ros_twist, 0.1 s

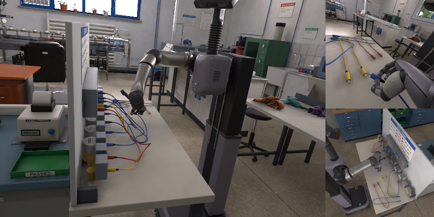R 442 -35 899, 29 -44 -85, -83 -56 0, 2, tips 15 28 90, 16 47 92, 5 38 53, -9 35 48. Base. Camera 643 1133 1352, -28 -90 -32, -96 26 10

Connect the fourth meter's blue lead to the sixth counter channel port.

twist: {linear: {x: 0.005, y: -0.001, z: 0.037}, angular: {x: 0.00, y: 0.00, z: 0.04}}
gripper: {position: 0.000}
thumb: {thumb_x: 0.000, thumb_y: 0.000, thumb_z: 0.000}
index: {index_x: 0.000, index_y: 0.000, index_z: 0.000}
middle: {middle_x: 0.000, middle_y: 0.000, middle_z: 0.000}
ring: {ring_x: 0.000, ring_y: 0.012, ring_z: -0.011}
cmd_vel: {linear: {x: 0.000, y: 0.000}, angular: {z: 0.00}}
